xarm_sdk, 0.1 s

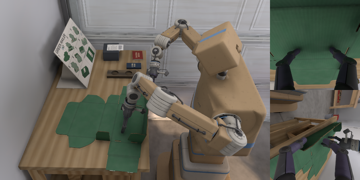R 338 -161 892, 12 76 -64, 11 64 76, 46, tips 0 -32 146, 0 30 147. L 468 26 839, 21 -1 -98, 3 100 0, 86, tips 0 51 146, 0 -52 147. Base. Camera 361 853 1825, 5 -74 -67, -100 -7 1
right.set_servo_cartesian([338.0, -160.9, 892.0, 130.1, -0.3, 170.7])
right.set_gripper_position(308)
right.move_thumb(0.0, -31.9, 146.3)
right.move_index(0.0, 30.4, 146.7)
left.set_servo_cartesian([467.9, 26.3, 839.0, -179.8, 12.3, 178.4])
left.set_gripper_position(580)
left.move_thumb(0.0, 50.9, 146.3)
left.move_index(0.0, -51.7, 146.8)
base.move(0.0, 0.0, 0.0)

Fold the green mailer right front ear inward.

right.set_servo_cartesian([336.7, -160.7, 892.9, 130.1, -0.3, 170.6])
right.move_thumb(0.0, -31.5, 146.4)
right.move_index(0.0, 30.7, 146.8)
left.set_servo_cartesian([466.6, 25.9, 837.3, -179.7, 12.1, 178.3])
left.set_gripper_position(571)
left.move_thumb(0.0, 50.1, 146.4)
left.move_index(0.0, -50.7, 147.8)
base.move(0.1, 0.0, 0.1)
